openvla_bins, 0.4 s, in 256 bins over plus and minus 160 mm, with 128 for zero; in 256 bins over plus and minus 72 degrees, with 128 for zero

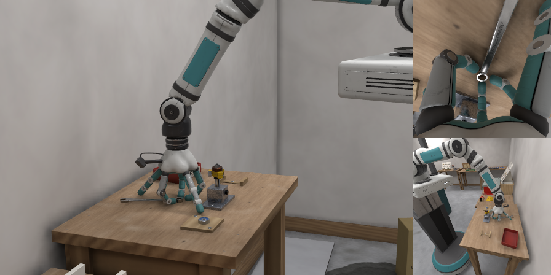R -73 173 1500, 3 98 22, 68 -18 71, 29, tips 0 -23 132, 113 -37 129, 13 18 132, -13 18 132, -113 -37 129. Base. Camera 498, -2 -97 -22

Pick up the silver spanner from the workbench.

128 126 128 128 128 128 25 128 133 128 128 128 128 125 124 128 131 124 128 128 128 128 128 128 128
